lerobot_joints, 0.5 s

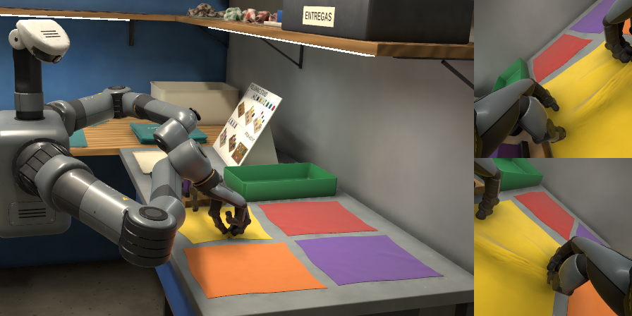R joints 44 69 -48 140 43 -87 78, 498 -145 14, 0 0 -100, 100 -5 0, 2, tips 18 41 118, 24 56 122, 6 63 121, -13 40 62. L joints 82 61 -71 116 -119 76 -105, 505 42 17, 1 -1 -100, -100 5 -1, 42, tips 17 -13 124, 25 -61 125, 6 -83 125, -13 -40 67. Torso joints 455. Base. Camera 21 -1466 549, 34 91 -24, 94 -34 5
{"right_j1.pos": 43.9, "right_j2.pos": 69.1, "right_j3.pos": -47.5, "right_j4.pos": 140.0, "right_j5.pos": 42.8, "right_j6.pos": -87.5, "right_j7.pos": 77.9, "right_grip.pos": 2, "right_thumb_x.pos": 18.1, "right_thumb_y.pos": 41.3, "right_thumb_z.pos": 118.0, "right_index_x.pos": 24.4, "right_index_y.pos": 56.3, "right_index_z.pos": 121.6, "right_middle_x.pos": 5.6, "right_middle_y.pos": 62.7, "right_middle_z.pos": 120.6, "right_ring_x.pos": -13.2, "right_ring_y.pos": 40.4, "right_ring_z.pos": 62.4, "left_j1.pos": 82.5, "left_j2.pos": 61.0, "left_j3.pos": -70.6, "left_j4.pos": 116.3, "left_j5.pos": -119.1, "left_j6.pos": 76.4, "left_j7.pos": -105.4, "left_grip.pos": 44, "left_thumb_x.pos": 16.7, "left_thumb_y.pos": -13.4, "left_thumb_z.pos": 123.9, "left_index_x.pos": 24.8, "left_index_y.pos": -60.9, "left_index_z.pos": 124.8, "left_middle_x.pos": 5.6, "left_middle_y.pos": -83.2, "left_middle_z.pos": 124.7, "left_ring_x.pos": -13.1, "left_ring_y.pos": -40.3, "left_ring_z.pos": 66.6, "t1.pos": 455.5, "forward.pos": 0.0, "left.pos": 0.0, "turn_left.pos": 0.0}

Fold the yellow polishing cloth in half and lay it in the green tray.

{"right_j1.pos": 43.6, "right_j2.pos": 69.2, "right_j3.pos": -47.7, "right_j4.pos": 139.8, "right_j5.pos": 42.5, "right_j6.pos": -87.2, "right_j7.pos": 77.9, "right_grip.pos": 0, "right_thumb_x.pos": 20.1, "right_thumb_y.pos": 59.0, "right_thumb_z.pos": 111.5, "right_index_x.pos": 23.2, "right_index_y.pos": 37.8, "right_index_z.pos": 117.4, "right_middle_x.pos": 5.6, "right_middle_y.pos": 50.9, "right_middle_z.pos": 118.2, "right_ring_x.pos": -13.3, "right_ring_y.pos": 41.4, "right_ring_z.pos": 57.0, "left_j1.pos": 82.2, "left_j2.pos": 60.8, "left_j3.pos": -70.8, "left_j4.pos": 116.1, "left_j5.pos": -119.2, "left_j6.pos": 76.2, "left_j7.pos": -105.5, "left_grip.pos": 38, "left_thumb_x.pos": 16.9, "left_thumb_y.pos": -15.1, "left_thumb_z.pos": 123.9, "left_index_x.pos": 23.5, "left_index_y.pos": -50.8, "left_index_z.pos": 124.3, "left_middle_x.pos": 5.6, "left_middle_y.pos": -83.9, "left_middle_z.pos": 125.4, "left_ring_x.pos": -13.1, "left_ring_y.pos": -40.3, "left_ring_z.pos": 66.7, "t1.pos": 455.1, "forward.pos": 0.0, "left.pos": 0.0, "turn_left.pos": 0.0}
